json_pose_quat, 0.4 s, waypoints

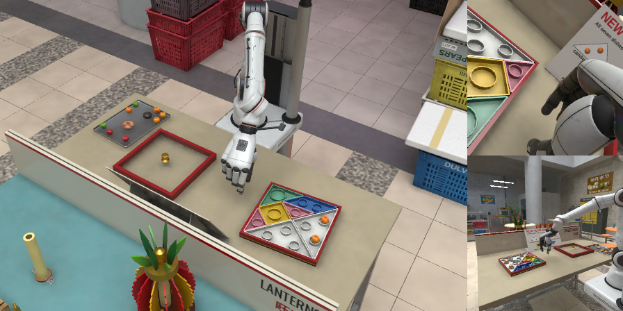R 534 283 71, 0 2 -100, 97 22 0, 28, tips 21 32 177, 21 101 178, 9 62 106, -14 57 93, -30 55 85. Base. Camera 1650 963 1348, -63 -41 -66, -56 83 2
{"arm": {"position": [0.534, 0.283, 0.071], "rotation": [0.005, -0.623, -0.782, -0.006], "gripper": 0.028, "thumb": [0.021, 0.032, 0.177], "index": [0.021, 0.101, 0.178], "middle": [0.009, 0.062, 0.106], "ring": [-0.014, 0.057, 0.093], "little": [-0.030, 0.055, 0.085]}, "base": [0.000, 0.000, 0.000]}

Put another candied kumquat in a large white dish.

{"arm": {"position": [0.510, 0.140, 0.071], "rotation": [0.002, -0.715, -0.699, 0.002], "gripper": 0.027, "thumb": [0.022, 0.032, 0.177], "middle": [0.009, 0.062, 0.105]}}
